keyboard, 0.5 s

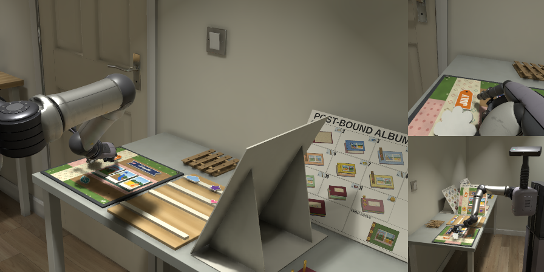R -310 674 1562, -29 74 61, 86 -7 51, 54, tips 15 -5 103, 12 87 104, 6 36 62, -8 34 55. Base. Camera 1509, 1 35 94, 100 -3 0

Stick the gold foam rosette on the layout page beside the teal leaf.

> d5 f10 w6
